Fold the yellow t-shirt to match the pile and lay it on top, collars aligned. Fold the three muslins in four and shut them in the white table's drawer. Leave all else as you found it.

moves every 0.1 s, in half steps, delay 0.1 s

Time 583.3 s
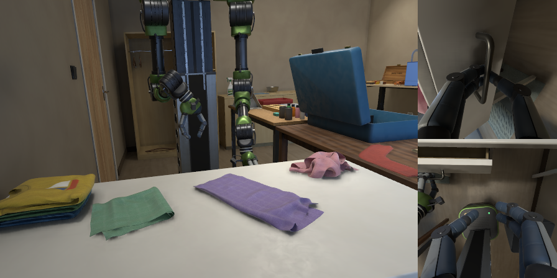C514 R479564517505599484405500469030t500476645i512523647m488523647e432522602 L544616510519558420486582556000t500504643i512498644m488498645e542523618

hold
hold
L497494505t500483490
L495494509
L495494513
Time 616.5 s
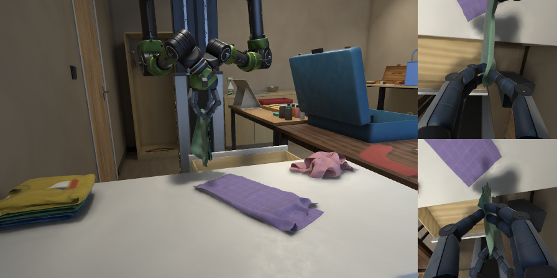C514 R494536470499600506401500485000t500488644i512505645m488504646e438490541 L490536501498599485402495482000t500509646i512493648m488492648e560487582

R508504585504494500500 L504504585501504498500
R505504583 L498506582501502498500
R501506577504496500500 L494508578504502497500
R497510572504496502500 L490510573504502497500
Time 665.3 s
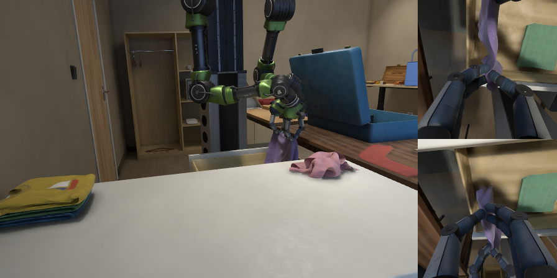C514 R586574527498600509403500477000t500489645i512504646m488504647e490522552 L580574557502599488402500479000t500509645i512497647m488497646e578508651

L497502501
hold
hold
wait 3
R514504503 L514504503
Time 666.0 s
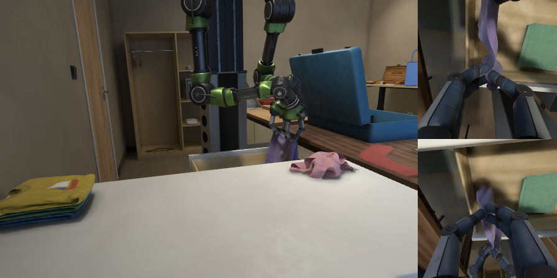C514 R586575527498600509403500477000t500489645i512503646m488504647e490524552 L580575557502599488402500479000t500509645i512497647m488497646e578510652

R529508506 L527508505502500501500
R537512507498500499500 L535514507502498501500
R533518506 L531518505503498499500
R523526503498502499500 L521526504504498497500
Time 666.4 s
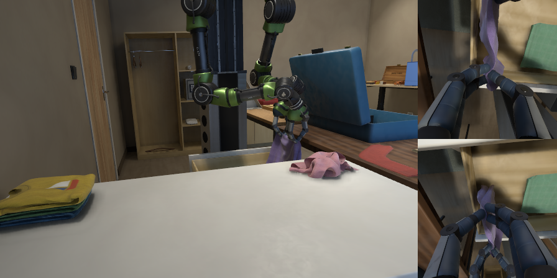C514 R590577528498600509403500477000t500489645i512504646m488504647e493524551 L584577558502599488402499478000t500509645i512497647m488497646e573511649

R512534504 L510534503505500498500
R504540502499500497500 L502540501505500498500
R496544500500500496500 L496544500504500497500
R484544496501500494500 L483544498503500495500
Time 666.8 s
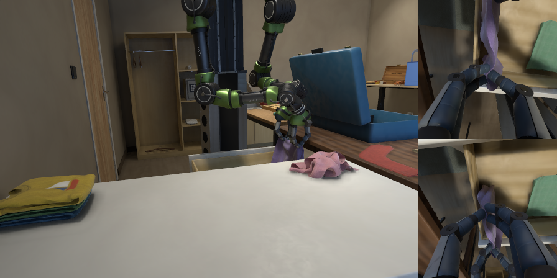C514 R593583529499600508403500478000t500489645i512504646m488504647e496524550 L586583558503600491402501478000t500509645i512497647m488497646e572512646

R470542493502500492500 L471540496501500494500
R459534493502500492500 L461534493501500494500
R454528492502502492500 L454528492501500494500
R454522492500502491500 L453522492502500492500
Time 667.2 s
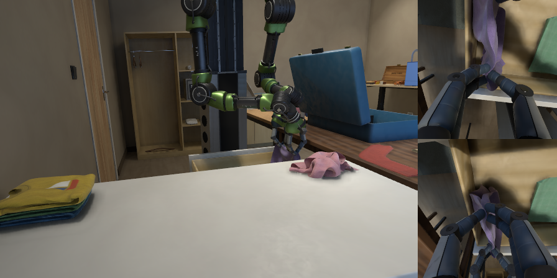C514 R588590528503600509403505478000t500489645i512504646m488504647e491524552 L582590557507600493403505478000t500509645i512497647m488497646e579513647

R457520492500500491500 L454518492502500492500
R457516492502500492500 L456514493502500492500
R458512490502500492500 L457512492502500492500
R460508491502500492500 L459508493501500494500
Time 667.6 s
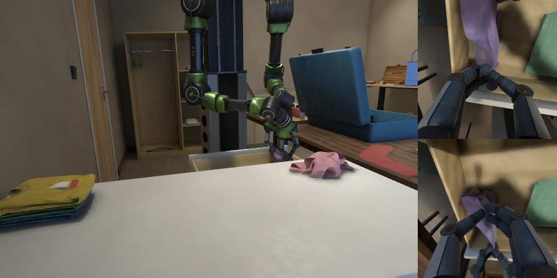C514 R580594526508599510403510478000t500489645i512504646m488504647e484524555 L574594555512599494403511478000t500509645i512497647m488497646e591514646

R462506494501500494500 L462506494503498495500
R475502496 L474502498
L487500500501500498500
R496500498
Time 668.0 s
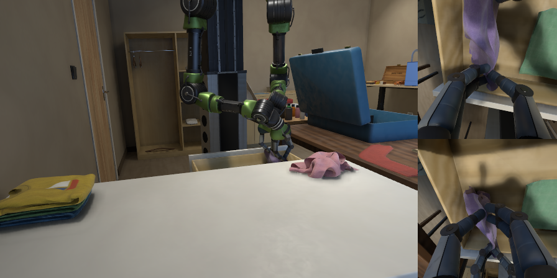C514 R575594525512599511403514479000t500489645i512504646m488504647e479523559 L568595554515599496404514477000t500509645i512497647m488497646e598516641

hold
L500500500
hold
hold
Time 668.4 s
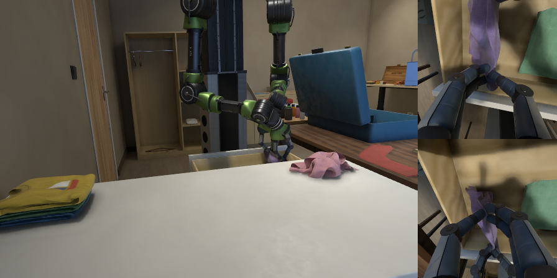C514 R574595525512599511403514479000t500489645i512504646m488504647e479523559 L568595554515599496404514478000t500509645i512497647m488497646e598516641

hold
hold
R496488500 L496482500
R492476498 L489468499
R486474497 L483464498
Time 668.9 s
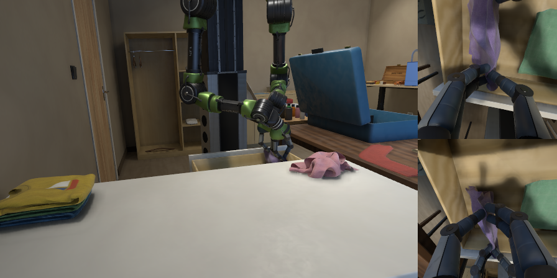C514 R574594525512599511403514479000t500489645i512504646m488504647e479523559 L568593554515599496404514478000t500509645i512497647m488497646e598516641

R479480496 L479472496
R476490494 L475484496
R472496493499502497500 L470492493
R465502493 L463498493501500498500
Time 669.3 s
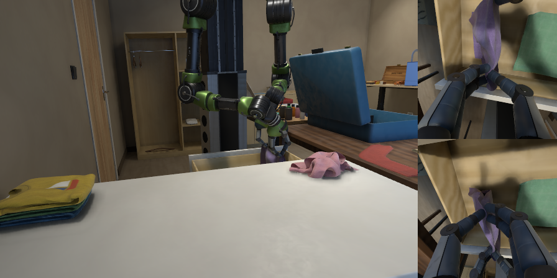C514 R571590524512599511403514479000t500489645i512503646m488504647e477523561 L564588553516599496404514478000t500509645i512497647m488497646e601516640

R462506492499500497500 L462502492
R471504494 L471502496
hold
hold
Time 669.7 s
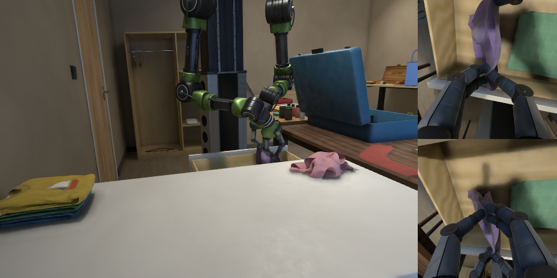C514 R565591523513599511403515479000t500489645i512504646m488504647e474522565 L558589552517599496404515477000t500509645i512497647m488497646e603518635

hold
hold
hold
R504496502 L502494501502510496500
R506494501 L504488502504520493500
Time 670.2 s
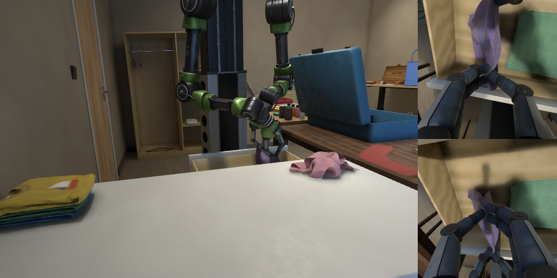C514 R565591523513599511403515479000t500489645i512503646m488504647e474522565 L558589552516599496404515477000t500509645i512497647m488497646e603518635

R506490501501500498500 L504484502506528492500
R504490500 L504484502509532491500
R504492500 L501484503510534489500
R503494499500502500500 L501486503510536489500
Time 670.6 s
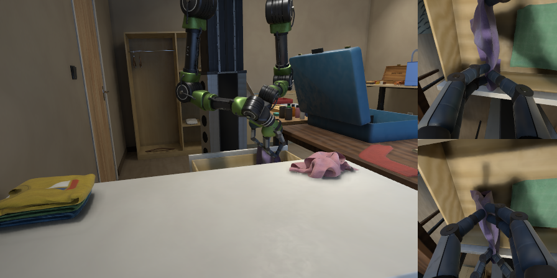C514 R566590523514598511404516479000t500489645i512503646m488504647e474522565 L559587552520598497402520492000t500509645i512497647m488497646e602519633

R501496498501502498500 L498492504511536488500
R498498499 L495496502514536487500
R495502497500500496500 L490498502514534487500i500521489
R491504495 L487500500514532487500
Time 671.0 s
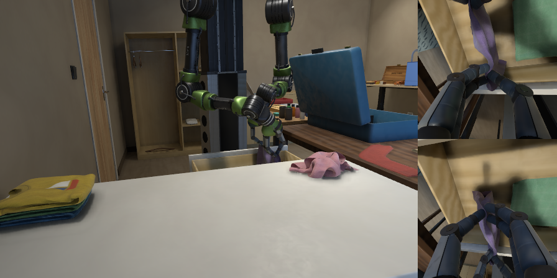C514 R566589523514598512404516479000t500489645i512503646m488504647e474522565 L559585552527596497405527515000t500509644i512496647m488497646e600520628

R488506494500500496500 L484502501513530488500
R488506494500502496500 L483502498513526488500
R491504495 L487502500508518493500
R496502495 L492500503
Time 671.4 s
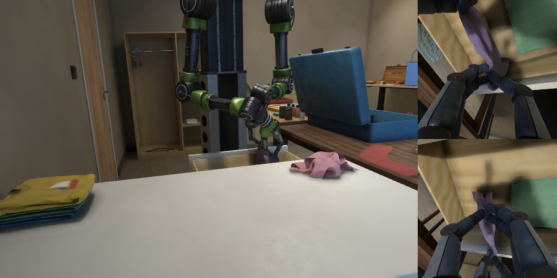C514 R564590523516598513404519479000t500489645i512503646m488504647e473521566 L557585552534594499412532534000t500509644i512495648m488497646e598522620

hold
hold
hold
hold
hold
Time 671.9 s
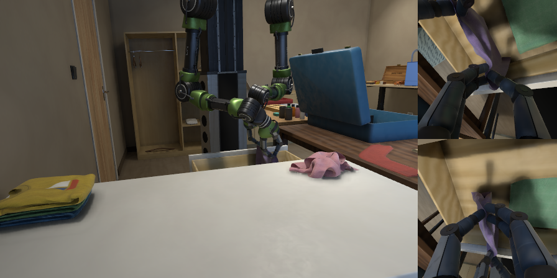C514 R563591523517598513404519480000t500489645i512503646m488504647e473521567 L556585551535594499413533538000t500508644i512494648m488497646e597523618

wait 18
R502498496
R500490496497500501500 L497494505500494504500
R497482496498500504500 L495486504495486509500
R497474496496500507500 L494480504493478514500
R496470495496500507500 L493476505492474516500
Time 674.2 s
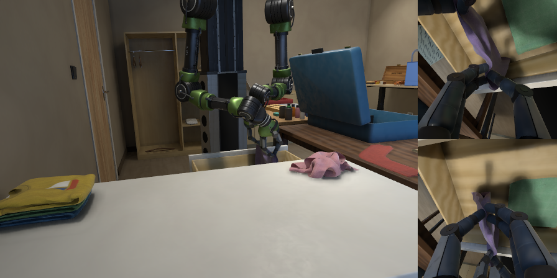C514 R562589522515598512404518479000t500489645i512503646m488504647e473521567 L556584551532595499410530533000t500508644i512495648m488497646e597522619

R497466496495498509500 L493476505491472518500
R495464497497498510500 L493474505490470520500
R495462497497500510500 L493474505490470520500
R493464496497500510500 L491472504490468520500
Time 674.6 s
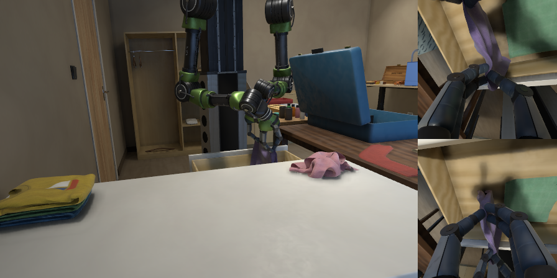C514 R561583522510599511403512478000t500489645i512503646m488504647e472521567 L555580551522598498403522515000t500508644i512495648m488497646e600521625

R493464496497500510500 L491474504488468519500
R495464497497498510500 L492474503488470519500
R495464497497498510500 L494476504490472520500
R495466497497498510500 L494476504491472518500
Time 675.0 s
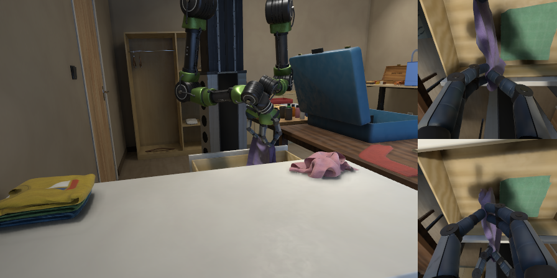C514 R560577522504599509403506477000t500489645i512503646m488504647e473522566 L553575551511599495401511495000t500508644i512495647m488497646e602519632

R495470497498500508500 L494478504492474516500
R495474497499500506500 L494480504491476513500
R496482498
R498490499 L498494504497492505500
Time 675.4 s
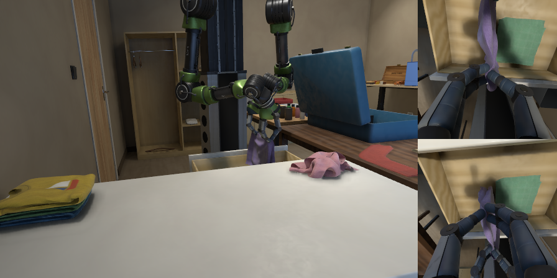C514 R559572522499600509403501477000t500489645i512503646m488504647e474522565 L552572552503600491402501480000t500508644i512496647m488497646e604516638

R500496500499500502500
hold
hold
hold
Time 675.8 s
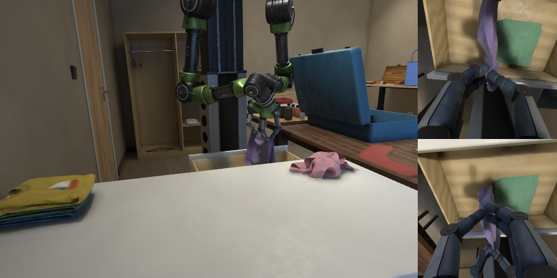C514 R559571522498600508403500477000t500489645i512503646m488504647e474522564 L552571552501599490402499478000t500508644i512496647m488497646e605516639

B500499500
B497491500
B493477501
B489462501
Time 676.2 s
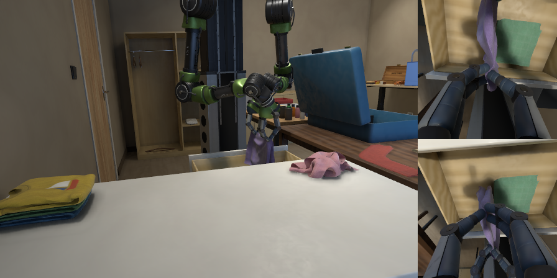C514 R557571521498600508403500476000t500489645i512503646m488504647e472522564 L550571551501599490403498478000t500508644i512496647m488497646e603516639

B486453500
B485450500
B486454501
B489464501
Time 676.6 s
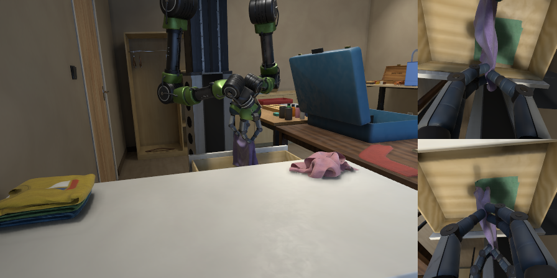C514 R535571517499600508403501476000t500489645i512503646m488504647e453522560 L528571547502599490403499478000t500508644i512496647m488497646e584516635

B494479500
hold
hold
hold
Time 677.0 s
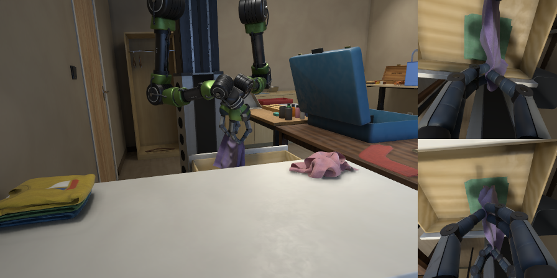C514 R528571515499600508403501476000t500489645i512503646m488504647e443522558 L521571546502599490403499478000t500508644i512496647m488497646e573515634

hold
hold
hold
hold
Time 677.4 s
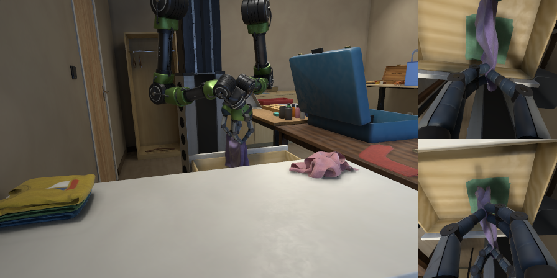C514 R529571516498600508403500476000t500489645i512503646m488504647e443522558 L522571546501599490403499478000t500508644i512496647m488497646e574516633

hold
hold
hold
hold
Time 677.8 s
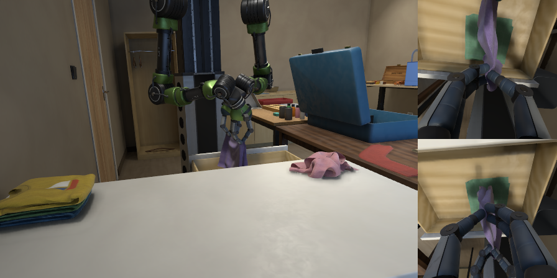C514 R528571515498600508403500476000t500489645i512503646m488504647e443522558 L521571546501599490403499478000t500508644i512496647m488497646e574516633

hold
R497500501 L497500501
hold
R492500498 L492502498
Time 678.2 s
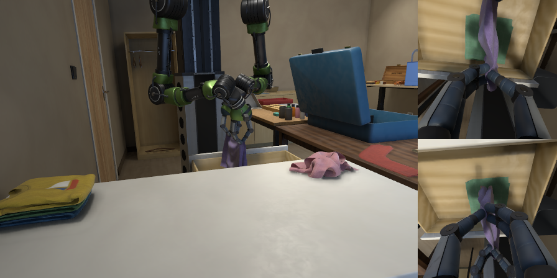C514 R528571516498600508403500476000t500489645i512503646m488504647e443522558 L521571545501599490403499478000t500508644i512496647m488497646e574516633

R476502494 L476504494
R456506489 L456508489
R442510486 L442510486
R434512484500498500500 L434510484
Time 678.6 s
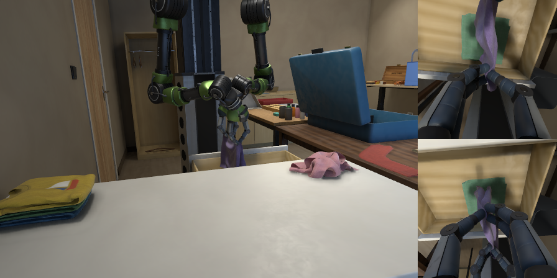C514 R524572514498600508403500476000t500489645i512503646m488504647e442521560 L517572544501600490403499477000t500508644i512496647m488497646e575517630

R429512484 L429510484
R428512483498498499500 L428512483
R428512483 L428512483
R429512484 L428512483
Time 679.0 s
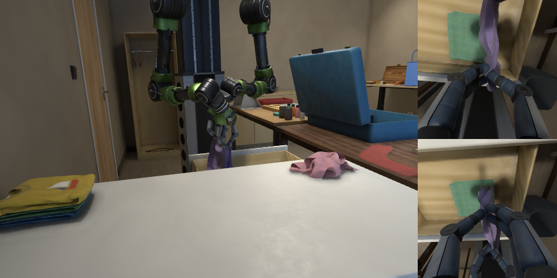C514 R511574511499600508403501475000t500489645i512503646m488504647e440519569 L504574541502600490403500477000t500508644i512496647m488497646e574520619

R429512484500500500500 L429512484
R436512485 L436510485
R441510488500498500500 L442510486
R453508492 L454506490500500500500
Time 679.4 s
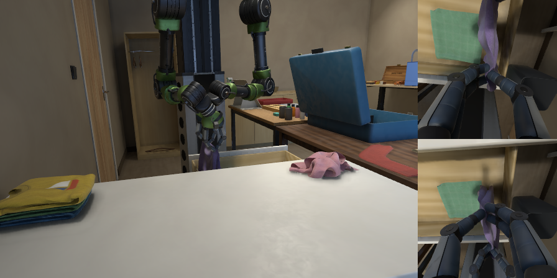C514 R499577508500600508403502475000t500489645i512503646m488504647e444518577 L492577538502600490403500477000t500508644i512496647m488497646e569523610

R473504495 L471504494t500478488
hold
hold
hold
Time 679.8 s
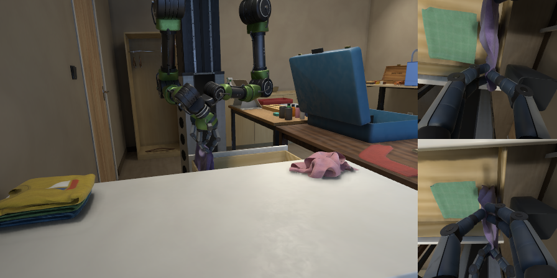C514 R494577507500600508403502474000t500489645i512503646m488504647e448517579 L487577537502600490403500477000t500508644i512496647m488497646e566524605

hold
hold
hold
R500500500 L502500501
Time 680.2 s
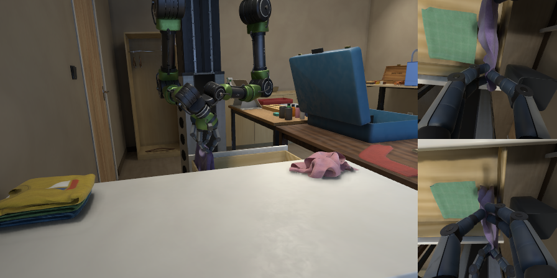C514 R494577507500600508403502474000t500489645i512503646m488504647e447517579 L487577537502600490403500477000t500508644i512496647m488497646e566524605

R501500498
hold
hold
hold
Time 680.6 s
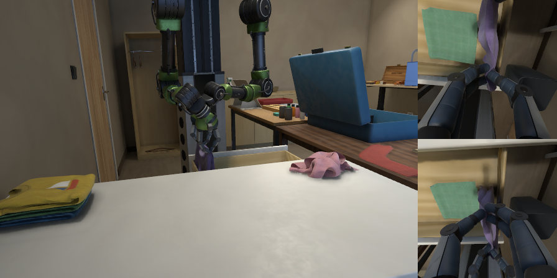C514 R494577507500600508403502474000t500489645i512503646m488504647e448517579 L487577537502600490403500477000t500508644i512496647m488497646e566524606

hold
hold
hold
hold
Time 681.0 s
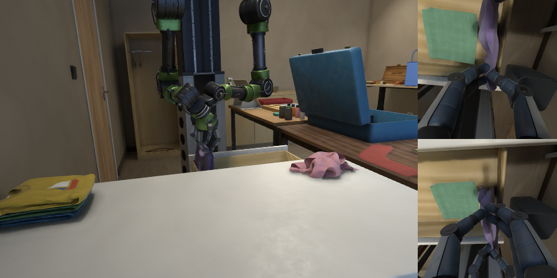C514 R494577507500600508403502474000t500489645i512503646m488504647e448517579 L487577537502600490403500477000t500508644i512496647m488497646e566524606

hold
hold
hold
hold
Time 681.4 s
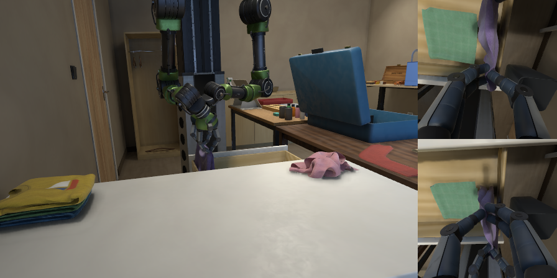C514 R494577507500600508403502474000t500489645i512503646m488504647e448517579 L487577537502600490403500477000t500508644i512496647m488497646e566524606

hold
hold
hold
hold
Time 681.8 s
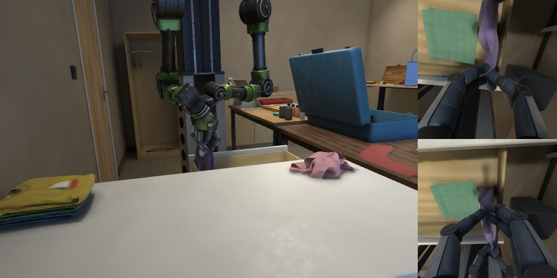C514 R494577507500600508403502474000t500489645i512503646m488504647e448517579 L487577537502600490403500477000t500508644i512496647m488497646e566524606

hold
hold
R505512503 L506512501
R512524504499502502500 L512524504499500502500
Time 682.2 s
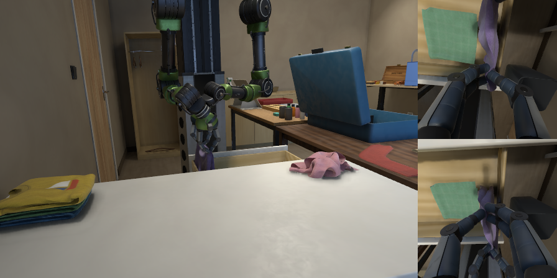C514 R494578507500600508403502474000t500489645i512503646m488504647e448517579 L487577537502600490403500477000t500508644i512496647m488497646e566524606

R517534506500502504500 L520536506500500504500
R521538506500502504500 L521538506
R525536508500502504500 L527536509498500504500
R529534508500502504500 L529532508498500504500
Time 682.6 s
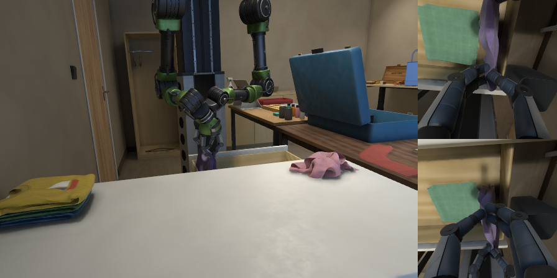C514 R497584508497600508403499475000t500489645i512503646m488504647e446518577 L491584537500600490403498477000t500508644i512496647m488497646e567523608

R533526510499502506500 L533528510497498505500
R536522509497502505500 L536524509499498506500
R539516511497502505500 L539518511499498506500
R542514510497502505500 L542514510499500506500
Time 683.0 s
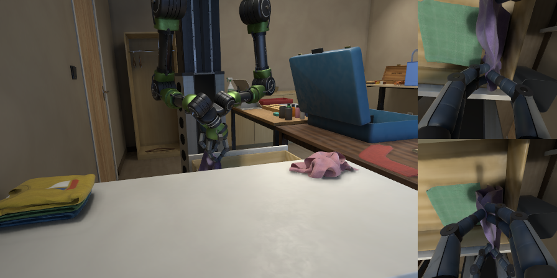C514 R503589509494600507403495477000t500489645i512503646m488504647e442519573 L496589539497599489403494477000t500508644i512496647m488497646e571522613

R544510511497502505500 L544510511497500505500
R544508511497502505500 L544508511497498505500
R542504510498502504500 L542506510497498505500
R537504510498502504500 L537504510
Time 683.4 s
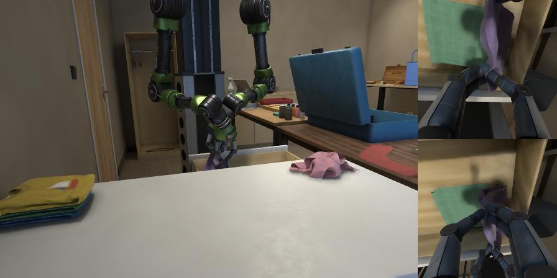C514 R511591511490599506403491478000t500489645i512503646m488504647e441520566 L504590541493599488403490476000t500508644i512496647m488497646e573520620

R526500506 L525502508501500503500
L512500504
L504500502500500500500
hold
